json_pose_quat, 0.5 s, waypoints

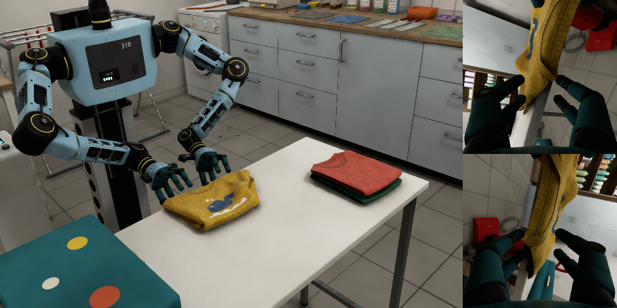R 513 -65 9, 95 14 -29, 25 26 93, 46, tips 19 -31 131, 19 31 131, -19 31 131, -19 -31 131. L 513 80 0, 96 -20 -20, -25 -25 -93, 46, tips 19 31 131, 19 -31 131, -19 -31 131, -19 31 131. Base. Camera 1433 -610 688, -69 56 -47, 65 75 -6
{"right": {"position": [0.513, -0.065, 0.009], "rotation": [0.436, 0.456, 0.663, 0.404], "gripper": 0.046, "thumb": [0.019, -0.031, 0.131], "index": [0.019, 0.031, 0.131], "middle": [-0.019, 0.031, 0.131], "ring": [-0.019, -0.031, 0.131]}, "left": {"position": [0.513, 0.080, 0.000], "rotation": [0.319, -0.573, 0.521, -0.546], "gripper": 0.046, "thumb": [0.019, 0.031, 0.131], "index": [0.019, -0.031, 0.131], "middle": [-0.019, -0.031, 0.131], "ring": [-0.019, 0.031, 0.131]}, "base": [0.000, 0.000, 0.000]}

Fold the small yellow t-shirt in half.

{"right": {"position": [0.513, -0.065, 0.034], "ring": [-0.019, -0.032, 0.131]}, "left": {"position": [0.513, 0.080, 0.025], "gripper": 0.047, "index": [0.019, -0.032, 0.131], "ring": [-0.019, 0.032, 0.131]}}
